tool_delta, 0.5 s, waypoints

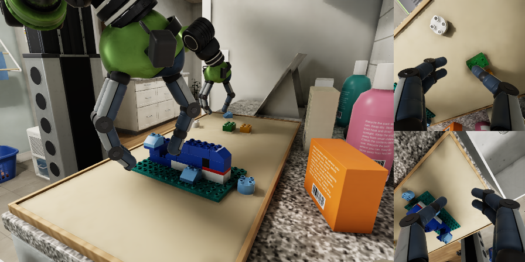R -56 107 267, 0 100 0, -88 0 -48, 43, tips 0 -31 145, 12 29 147, -12 30 146. L 65 164 762, -2 100 -1, 92 2 40, 44, tips 0 31 145, 12 -30 146, -12 -30 146. Base. Camera 251, 0 30 95, 100 0 0

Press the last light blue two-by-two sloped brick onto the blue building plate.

R500500500500500500501t500500500i500500500m500500500 L595587506513506417499t500499500m500500500 B500500500
